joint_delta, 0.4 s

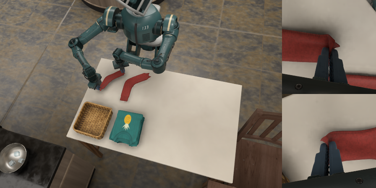R joints 71 44 -71 95 77 -96 -36, 491 -216 37, 1 1 -100, -100 9 -1, 4. L joints 89 0 -97 104 -93 84 -46, 307 -85 36, 1 0 -100, -49 87 0, 4. Torso joints 309. Base. Camera 1118 411 1407, -42 -20 -88, -28 96 -8

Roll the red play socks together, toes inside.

R547452516494526443526501 L541549547555549536512499 B500500500
